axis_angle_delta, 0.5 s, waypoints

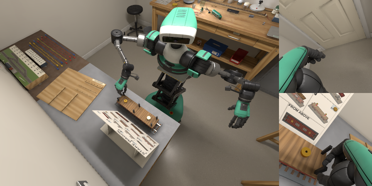R 505 -158 959, 3 2 -100, 100 -4 3, 9, tips 15 30 124, 15 64 126, 6 44 72, -10 40 65, -22 39 59. L 240 539 1029, 0 0 -100, -90 -43 1, 96, tips 15 12 123, 21 -106 124, 4 -106 125, -13 -107 122, -28 -104 102. Base. Camera 825 348 1826, -39 -39 -84, -65 76 -5

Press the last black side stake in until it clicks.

right position: 0.0 0.0 2.5; rotation: -0.34 0.55 0.77 2.7; gripper: 0.9; thumb: 0.0 0.0 0.0; index: 0.0 0.0 0.0; middle: 0.0 0.0 0.3; ring: 0.0 0.0 0.0; little: 0.0 0.0 0.0
left position: 0.0 0.0 0.0
base: 0.0 0.0 0.0
